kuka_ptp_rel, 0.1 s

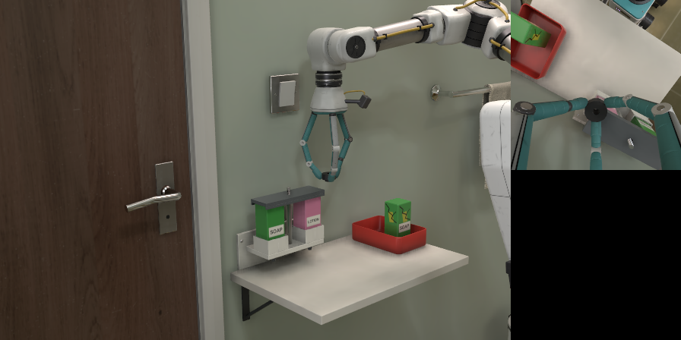R joints 125 17 -101 105 116 -81 -10, 526 51 1009, 1 0 -100, -6 100 0, 26, tips 0 -19 199, 17 10 199, -17 10 199. Torso joints 275. Camera -567 992 1351, 81 -55 -22, -57 -82 -3

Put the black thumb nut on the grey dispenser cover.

PTP_REL {A1 -1.28, A2 -3.08, A3 1.19, A4 -4.29, A5 -0.54, A6 -1.35, A7 -9.42}
GRIP(11.2)
